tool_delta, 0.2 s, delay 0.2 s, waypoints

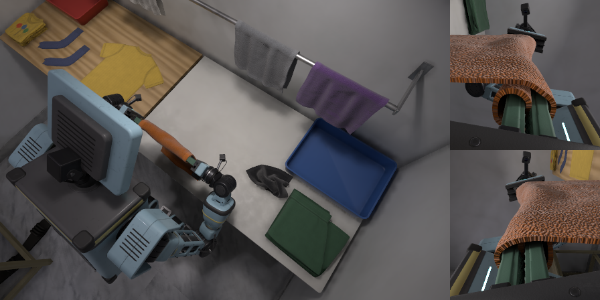R -209 958 338, -79 -1 61, 14 97 19, 3. L -370 960 463, 80 0 -60, -14 -97 -19, 3. Base. Camera 1267, -4 94 35, 100 5 0

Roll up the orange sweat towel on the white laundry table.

R522533500500500498502 L523467500501500501502 B500500500
